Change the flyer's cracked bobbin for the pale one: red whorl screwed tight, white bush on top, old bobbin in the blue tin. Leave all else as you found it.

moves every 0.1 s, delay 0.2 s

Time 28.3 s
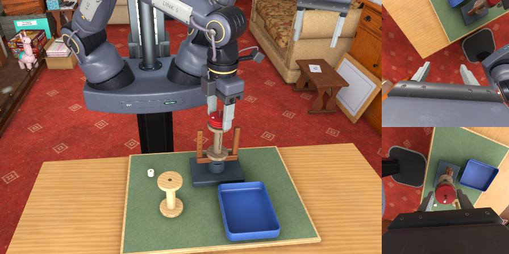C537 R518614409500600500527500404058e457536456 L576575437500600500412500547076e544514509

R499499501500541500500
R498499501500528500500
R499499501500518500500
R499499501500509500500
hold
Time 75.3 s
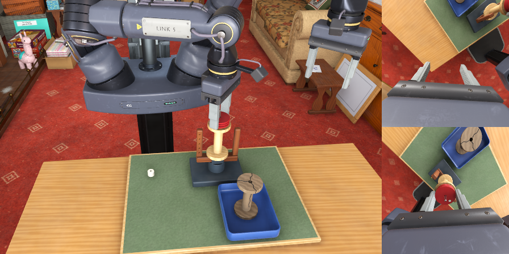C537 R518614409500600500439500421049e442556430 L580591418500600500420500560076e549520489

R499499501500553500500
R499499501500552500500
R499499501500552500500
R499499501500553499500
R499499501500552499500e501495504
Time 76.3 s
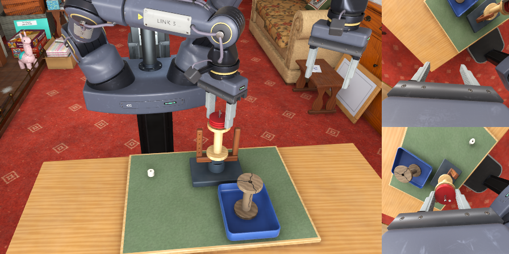C537 R518614409500600500447500585049e445548436 L580591418500600500420499560076e549520489

R499499501500552500500
R499499501500553500500
R499499501500553500500e503495505
R498499501499553500500
R498499501500552500500
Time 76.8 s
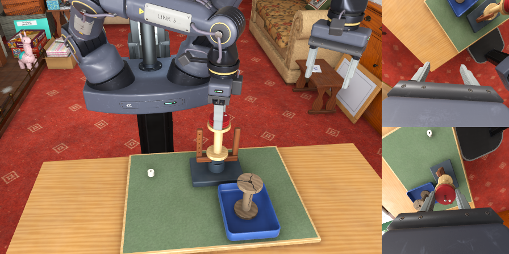C537 R518614409500600500540500592049e446545439 L580591418500600500420500560076e549520489

R499499501500552500500
R499499501500552500500
R499499501500552500500
R498499501500552500500e504497507
R498499501500553500500
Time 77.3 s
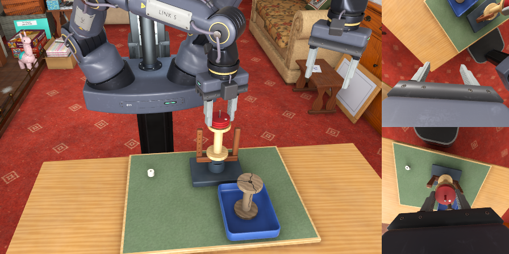C537 R518614409500600500598500520049e449541444 L580591418500600500420499560076e549520489

R499499501500553500500
R499499501500552500500
R499499501500553500500
R499499501500553500500
R499499501500551500500e506497507
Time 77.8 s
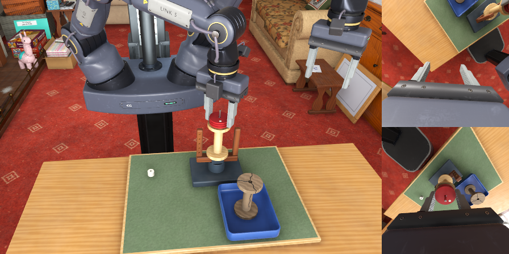C537 R518614409500600500571500430049e452538449 L580591418500600500420500560076e549520489

R499499501500547500500
R498499501500542500500
R499499501500535500500
R499499501500528500500
R499499501500522500500
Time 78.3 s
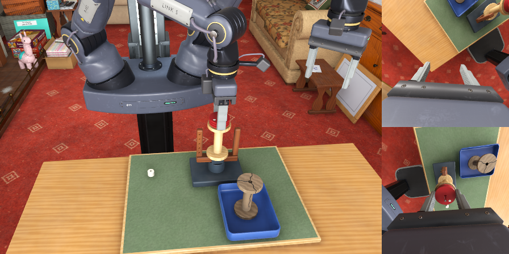C537 R518614409500600500493500400049e455537453 L580591418500600500420499560076e549520489

R499499501500517500500
R499499501500512500500
R498499501500509500500
hold
hold
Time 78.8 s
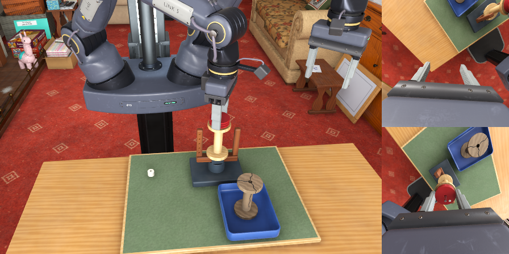C537 R518614409500600500463500407049e456536454 L580591418500600500420499560076e549520489

hold
R499499501500501500512
hold
hold
hold
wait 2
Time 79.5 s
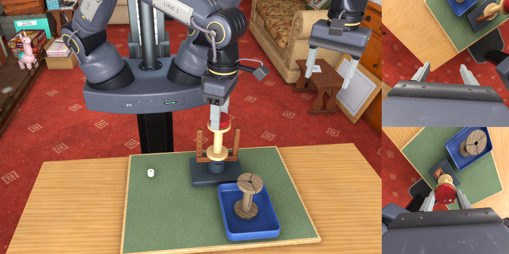C537 R518614409500600500460500408060e456536454 L580591418500600500420500560076e549520489

R499494501
R499484501
R497475501499498499480
R493471501500495500500
R484476500500493500500
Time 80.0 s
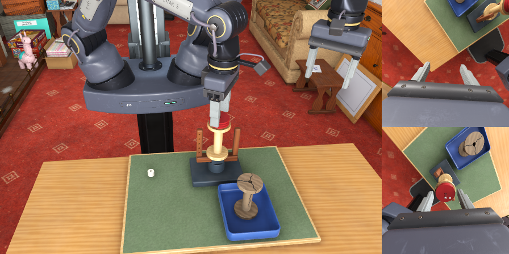C537 R518609409500600500461500408060e455535456 L580591418500600500420499560076e549520489

R473488499500491500500e476487498
R460498499500490500500
R451504498500489500500
R449507498500489500500
R448509498500489500500
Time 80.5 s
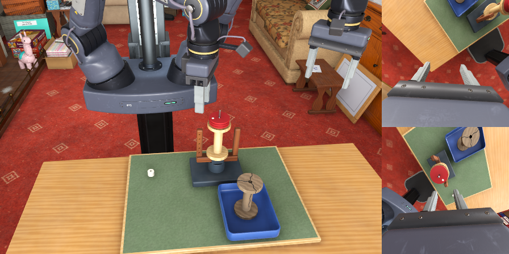C537 R502603409500600500477500403040e441527456 L580591418500600500420499560076e549520489

R449514498500488500500
R453521498500487500500
R461531498500486501500
R473541499500487501500
R485547500500487500500
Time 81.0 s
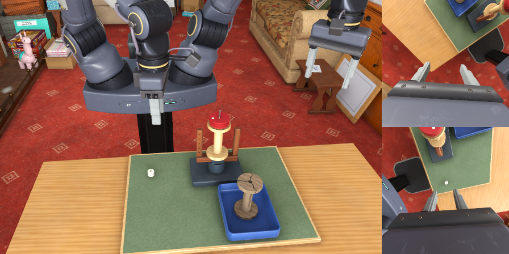C537 R477614407500600500500500400040e425522457 L580591418500600500420499560076e549520489

R493550501500488500500e504516479
R497549501500489500500
R499549501500490500500
R499540501500491500500
R499530501500493500500
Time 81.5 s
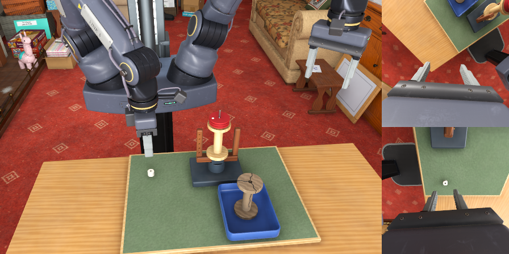C537 R473640407500600500521500402040e428530446 L580591418500600500420500560076e549520489

R500516500499496499500
R499507500
hold
hold
R499499501
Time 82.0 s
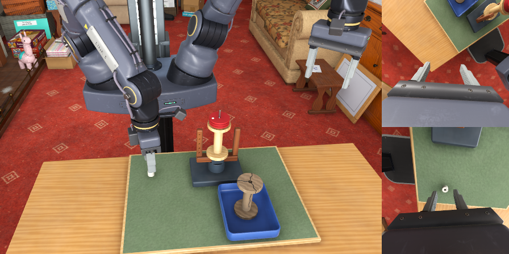C537 R473649407500600499528499404040e430534443 L580591418500600500420500560076e549520489

R499504501
R499513501
R499519501
R499519501
R499514501
R499506501
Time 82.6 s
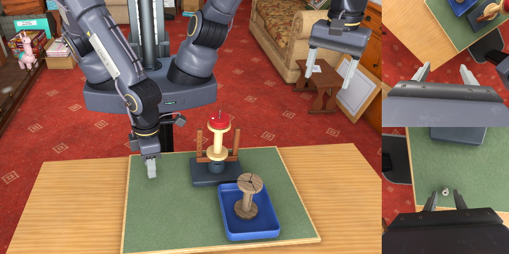C537 R473656407500600500528499404040e433538440 L580591418500600500420500560076e549520489

hold
hold
R499499501500500500460
hold
hold
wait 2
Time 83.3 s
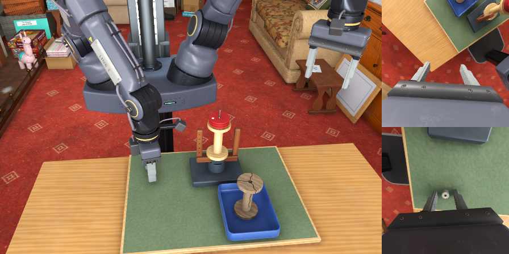C537 R473657407500600500528500404035e434539439 L580591418500600500420500560076e549520489

hold
hold
hold
R500493501
R501483501
R505470501
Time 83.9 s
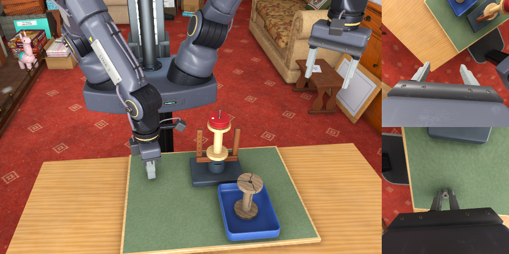C537 R473657407500600500528500404017e434538440 L580591418500600500420500560076e549520489

R510459501e491485512
R515452501
R517449502
R518450502
R521450502
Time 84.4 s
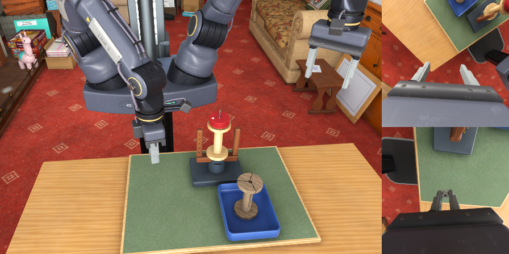C537 R478638407500600499528499404017e430530447 L580591418500600500420500560076e549520489

R524454502
R528456503
R534460503
R540466503
R544475503
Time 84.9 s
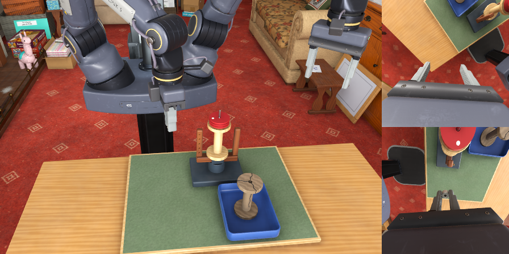C537 R492613408500600500528499404017e435526453 L580591418500600500420500560076e549520489

R547483504e534519495
R541491504
R530497502
R518499502
hold
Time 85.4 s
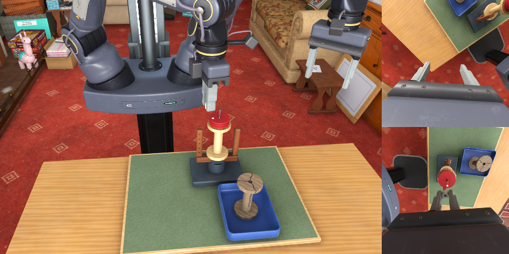C537 R515603409500600500528500404017e450534452 L580591418500600500420500560076e549520489

R500500501
hold
hold
R499499501
hold
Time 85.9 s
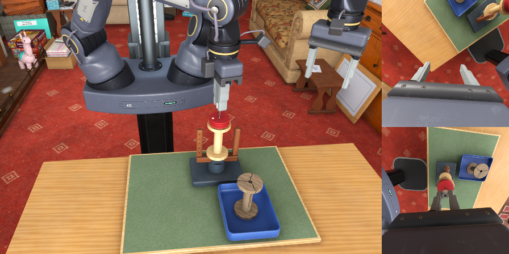C537 R518603409500600500528500404017e452536452 L580591418500600500420500560076e549520489

R499501501
R499504501
R498505500
R498504500
R499504501
R499505501
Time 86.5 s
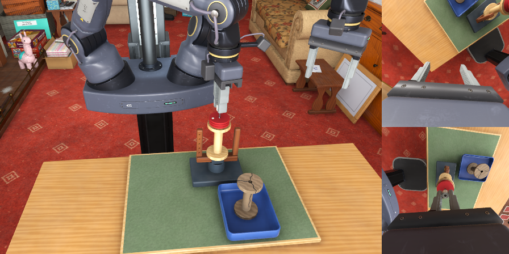C537 R518605409500600500528500404017e452536452 L580591418500600500420500560076e549520489

R499505501
R499504501
R499504501
R498504501
R498505501
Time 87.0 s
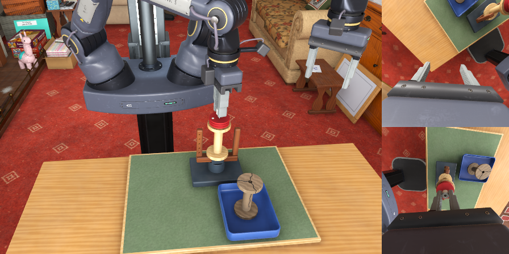C537 R518608409500600500528499404017e452536451 L580591418500600500420500560076e549520489

R499504501
R499504501
R499504501
R499499501
hold
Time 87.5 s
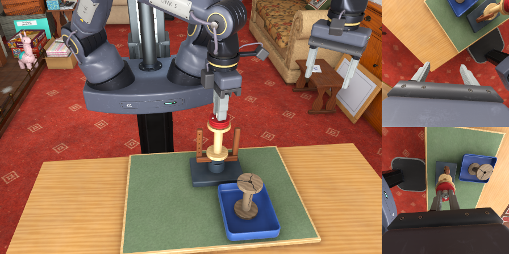C537 R518610409500600499528499404017e452537451 L580591418500600500420500560076e549520489

hold
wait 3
R498499501501500500523
R498497501
R499489501
R499478501
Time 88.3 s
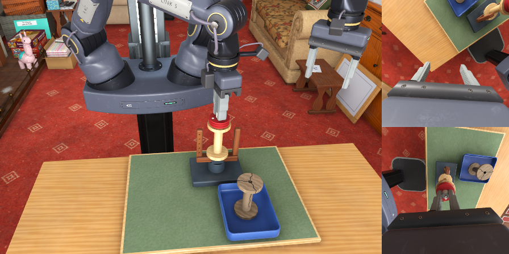C537 R518610409500600500528500404017e453537451 L580591418500600500420500560076e549520489

R496468502
R491463504
R478464509
R466470514
R458476517
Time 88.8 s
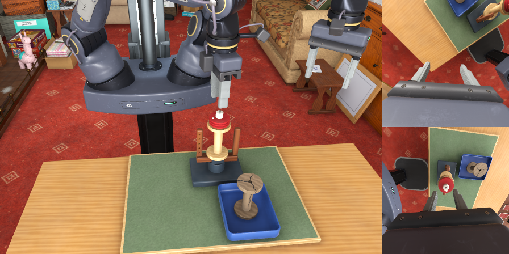C537 R516596410500600500528500404040e448531454 L580591418500600500420499560076e549520489

R459484517
R466489514
R476492510
R487496505
hold
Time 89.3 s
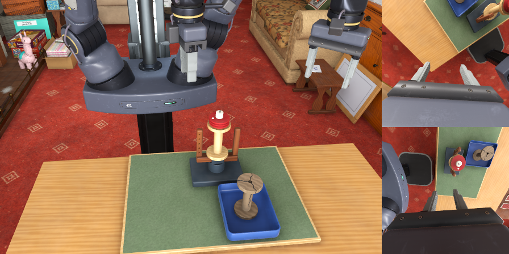C537 R497586418501600500528500404040e431520462 L580591418500600500420499560076e549520489

hold
R499499501
hold
hold
hold
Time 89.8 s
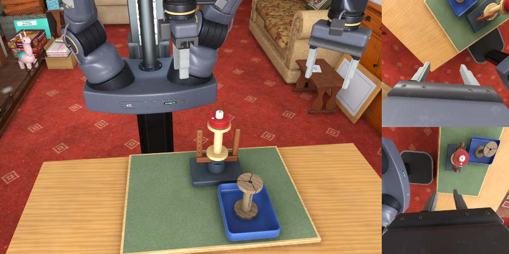C537 R495586419500600501528500404040e430520463 L580591418500600500420499560076e549520489

hold
hold
hold
hold
hold
